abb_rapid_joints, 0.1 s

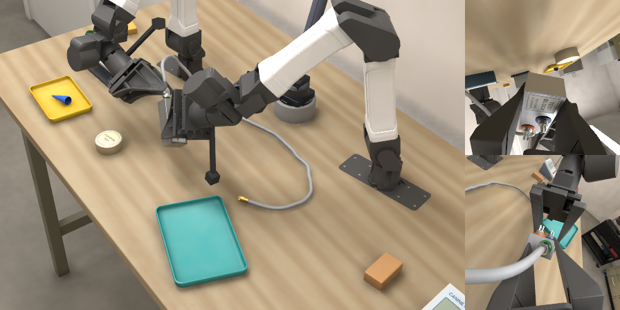R joints -3 -3 136 35 18 54, 287 -138 147, 11 95 -31, 69 15 71, 31. L joints 44 10 122 -3 53 -57, 333 -67 78, 2 -86 -50, 87 -23 44, 45. Camera 1099 814 1013, -56 -52 -65, -68 73 1
T_ROB_R: MoveAbsJ [-2.8,-3.0,136.3,35.1,18.2,54.1], vmax, fine, tool0;
T_ROB_R: g_MoveTo 31.4;
T_ROB_L: MoveAbsJ [44.0,10.2,122.3,-3.1,52.6,-56.8], vmax, fine, tool0;
T_ROB_L: g_MoveTo 44.8;

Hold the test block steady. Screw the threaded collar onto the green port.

T_ROB_R: MoveAbsJ [-0.7,1.8,124.2,52.2,24.9,33.2], vmax, fine, tool0;
T_ROB_L: g_MoveTo 34.6;
